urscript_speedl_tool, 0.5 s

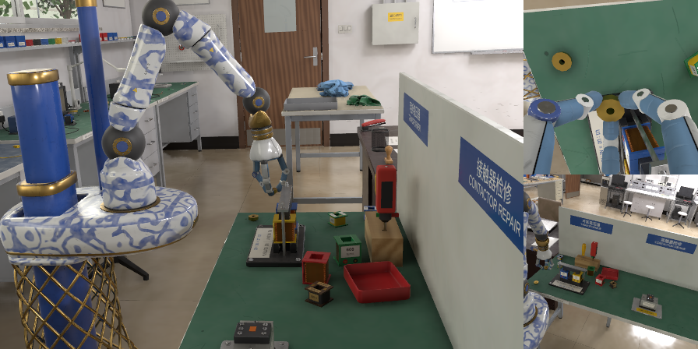R 10 437 1472, 13 99 1, 75 -9 -66, 23, tips 0 -19 146, 16 9 146, -18 11 146. Base. Camera 545, -1 26 97, 100 4 0

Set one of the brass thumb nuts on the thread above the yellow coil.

speedl(in_tool([-0.108, 0.086, -0.112, -0.03, -0.04, -1.83]), a=5)
rq_move(242)
set_thumb([0.000, 0.000, 0.000])
set_index([0.000, 0.000, 0.000])
set_middle([0.000, 0.000, 0.000])
set_base([0.000, 0.000, 0.000])
